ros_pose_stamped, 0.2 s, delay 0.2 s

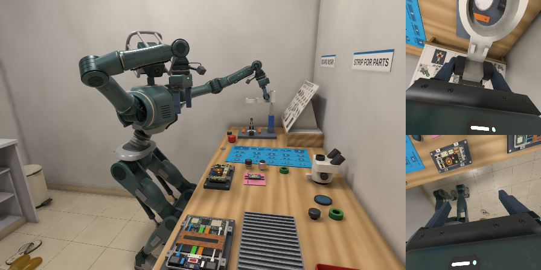R 337 -343 332, 0 0 -100, 0 -100 0, 110. L 624 425 264, 31 2 -95, -7 100 -1, 74. Base. Camera 650 -1166 484, -27 92 -29, 96 27 -5
right_pose: {position: {x: 0.3368, y: -0.3425, z: 0.3324}, orientation: {x: 1.000, y: 0.000, z: 0.000, w: 0.000}}
right_gripper: {position: 0.1100}
left_pose: {position: {x: 0.6244, y: 0.4248, z: 0.2635}, orientation: {x: -0.037, y: 0.987, z: 0.003, w: 0.155}}
left_gripper: {position: 0.0739}
base: {forward: 0.0000, left: 0.0000, turn_left: 0.000}

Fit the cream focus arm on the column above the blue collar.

right_pose: {position: {x: 0.3365, y: -0.3429, z: 0.3323}, orientation: {x: 1.000, y: 0.000, z: 0.000, w: 0.000}}
left_pose: {position: {x: 0.6239, y: 0.4246, z: 0.2554}, orientation: {x: -0.041, y: 0.987, z: 0.004, w: 0.154}}
left_gripper: {position: 0.0639}
